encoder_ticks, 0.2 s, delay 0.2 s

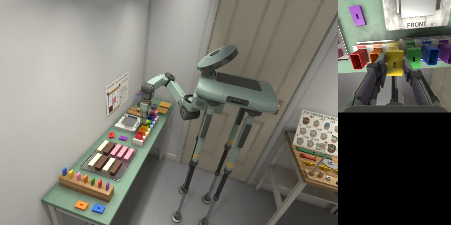R joints 51 103 -67 133 -65 97 -88, 523 103 144, 0 0 -100, -9 -100 0, 33. Torso joints 617. Base. Camera 173 1206 947, 14 -84 -53, -96 -25 14
2628,3220,1287,3564,1314,3154,1045,33,617,0,0,2048

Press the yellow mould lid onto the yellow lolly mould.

2623,3200,1266,3577,1286,3149,1005,1,617,0,0,2048
